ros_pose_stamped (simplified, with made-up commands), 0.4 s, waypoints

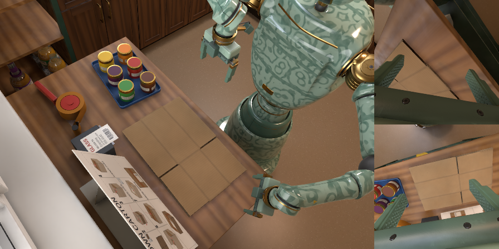R 445 -80 343, 0 0 -100, 0 100 0, 110. L 532 278 74, -7 -40 -91, 80 53 -29, 110. Base. Camera 977 321 1054, -38 -35 -86, -77 63 9
right_pose: {position: {x: 0.4446, y: -0.0799, z: 0.3430}, orientation: {x: 0.000, y: -1.000, z: 0.001, w: 0.001}}
right_gripper: {position: 0.1100}
left_pose: {position: {x: 0.5316, y: 0.2781, z: 0.0742}, orientation: {x: 0.442, y: 0.873, z: -0.198, w: 0.060}}
left_gripper: {position: 0.1100}
base: {forward: 0.0000, left: 0.0000, turn_left: 0.000}

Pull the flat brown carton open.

right_pose: {position: {x: 0.4445, y: -0.0801, z: 0.3429}, orientation: {x: 0.000, y: -1.000, z: 0.001, w: 0.001}}
left_pose: {position: {x: 0.5738, y: 0.2370, z: 0.0790}, orientation: {x: 0.648, y: 0.759, z: -0.058, w: 0.024}}
base: {forward: 0.0000, left: 0.0001, turn_left: 0.000}
